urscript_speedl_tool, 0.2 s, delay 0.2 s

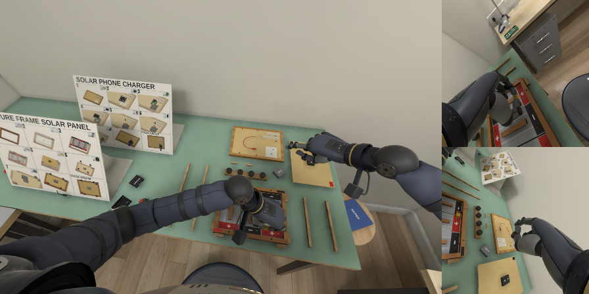R 273 488 342, -5 94 34, -71 -27 65, 0, tips 32 78 94, 29 109 121, 5 40 64, -10 37 59, -22 38 54. L 143 618 162, 0 100 -1, -98 1 21, 3, tips 18 -34 106, 19 -58 107, 7 -45 63, -10 -43 56, -22 -41 51. Base. Camera 678, 0 79 62, 100 0 0

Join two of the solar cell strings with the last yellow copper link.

speedl(in_tool([0.000, 0.000, 0.000, 0.00, 0.00, 0.00]), a=5) # right
rq_move(255) # right
set_thumb([0.000, 0.000, 0.000]) # right
set_index([0.000, 0.000, 0.000]) # right
set_middle([0.000, 0.000, 0.000]) # right
set_ring([0.000, 0.000, 0.000]) # right
set_little([0.000, 0.000, 0.000]) # right
speedl(in_tool([-0.003, 0.011, 0.060, 0.00, 0.01, -0.03]), a=5) # left
rq_move(255) # left
set_thumb([0.000, 0.000, 0.000]) # left
set_index([0.000, 0.000, 0.000]) # left
set_middle([0.000, 0.000, 0.000]) # left
set_ring([0.000, 0.000, 0.000]) # left
set_little([0.000, 0.000, 0.000]) # left
set_base([0.000, 0.000, 0.00])
